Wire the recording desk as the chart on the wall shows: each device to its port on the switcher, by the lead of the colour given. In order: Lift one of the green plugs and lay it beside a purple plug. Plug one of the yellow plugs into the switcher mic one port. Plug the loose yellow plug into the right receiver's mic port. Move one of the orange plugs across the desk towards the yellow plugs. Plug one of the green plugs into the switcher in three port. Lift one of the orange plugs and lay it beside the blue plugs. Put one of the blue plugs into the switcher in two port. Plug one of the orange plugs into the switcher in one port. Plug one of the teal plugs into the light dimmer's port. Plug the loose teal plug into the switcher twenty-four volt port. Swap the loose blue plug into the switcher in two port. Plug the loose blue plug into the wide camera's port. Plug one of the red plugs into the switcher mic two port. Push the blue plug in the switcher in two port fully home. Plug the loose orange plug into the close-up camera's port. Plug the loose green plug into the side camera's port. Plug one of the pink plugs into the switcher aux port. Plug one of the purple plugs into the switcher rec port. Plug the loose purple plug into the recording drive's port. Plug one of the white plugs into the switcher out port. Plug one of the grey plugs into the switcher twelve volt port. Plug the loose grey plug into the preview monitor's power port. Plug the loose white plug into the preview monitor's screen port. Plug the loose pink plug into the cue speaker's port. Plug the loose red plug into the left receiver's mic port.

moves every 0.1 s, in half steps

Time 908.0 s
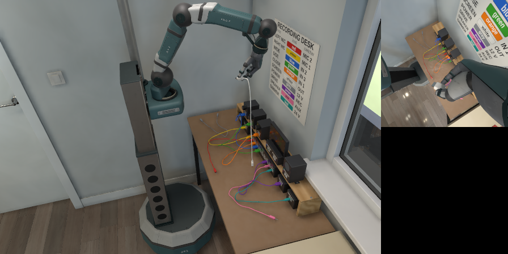C537 R543658544429566475551573546007t516533624i515563626m507545563e483590567

hold
hold
hold
hold
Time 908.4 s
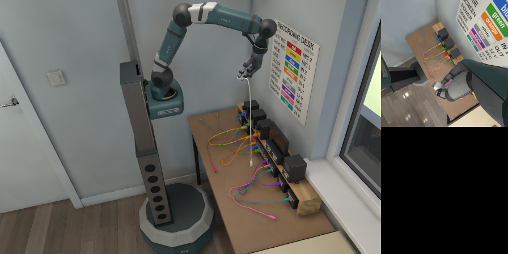C537 R543658544429566475551573546007t516533624i515563626m507545563e483590567

hold
hold
hold
hold
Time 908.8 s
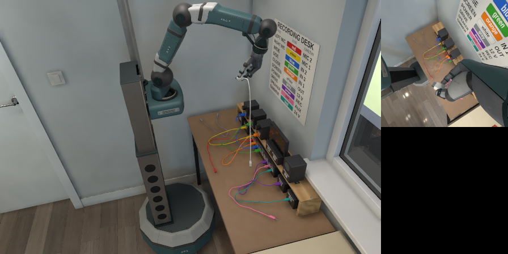C537 R543658544429566475551573546007t516533624i515563626m507545563e483590567

hold
hold
hold
hold
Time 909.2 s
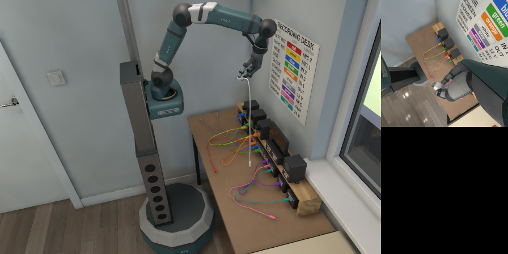C537 R543658544429566475551573546007t516533624i515563626m507545563e483590567

hold
hold
hold
hold
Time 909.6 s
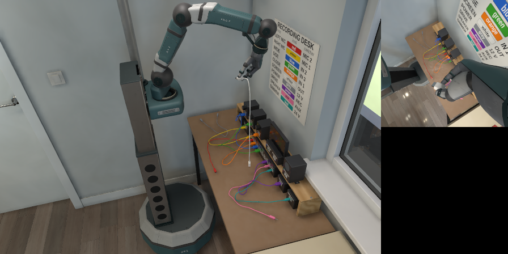C537 R543658544429566475551573546007t516533624i515563626m507545563e483590567

hold
hold
hold
hold
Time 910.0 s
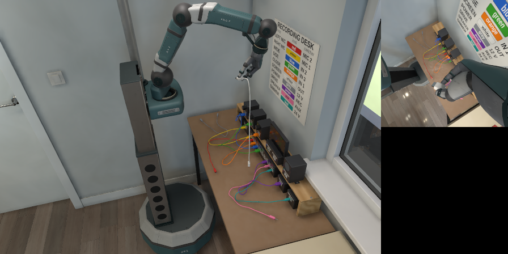C537 R543658544429566475551573546007t516533624i515563626m507545563e483590567

hold
hold
hold
hold
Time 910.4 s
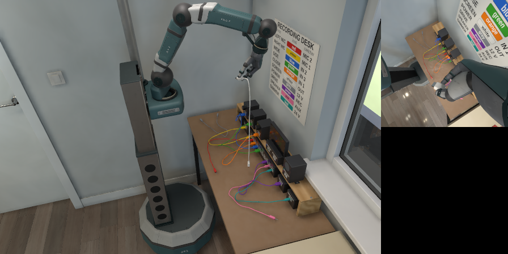C537 R543658544429566475551573546007t516533624i515563626m507545563e483590567

hold
hold
hold
hold
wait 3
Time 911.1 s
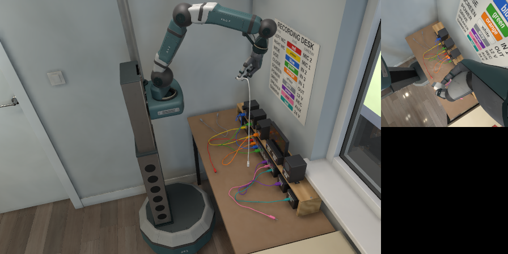C537 R543658544429566475551573546007t516533624i515563626m507545563e483590567

hold
hold
hold
hold
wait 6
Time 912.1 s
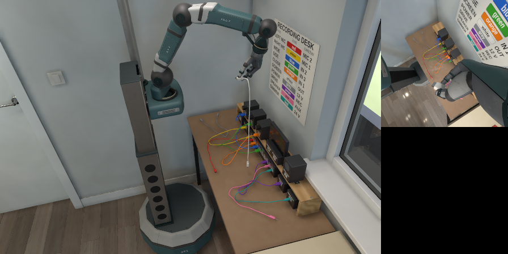C537 R543658544429566475551573546007t516533624i515563626m507545563e483590567

hold
hold
hold
hold
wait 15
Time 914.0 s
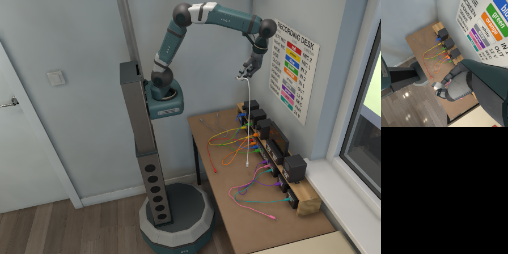C537 R543658544429566475551573546007t516533624i515563626m507545563e483590567

hold
hold
hold
hold
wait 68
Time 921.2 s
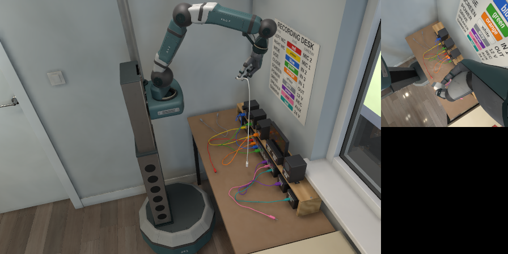C537 R543658544429566475551573546007t516533624i515563626m507545563e483590567

hold
hold
hold
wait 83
R494514507500498500500
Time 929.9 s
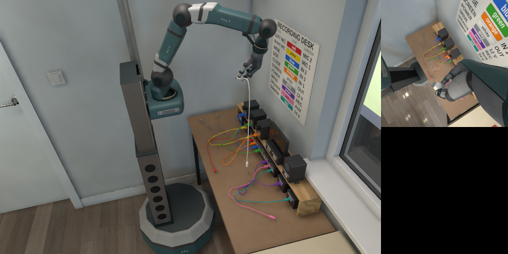C537 R543658544429566475551573546007t516533624i515563626m507545563e483590567

R489530514500496500500
R482538514
R478540507
R470540497500502500500
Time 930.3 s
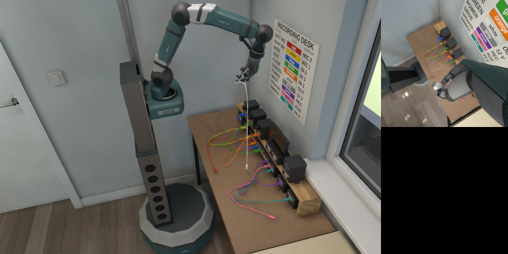C537 R539665547429566474550573547007t516533624i515563626m507545563e481589568

R463540489500506500500
R457540484500510500500t502510497i502490497
R447540479500512500500t501509497
R440538474500514500500t502511497i502489497
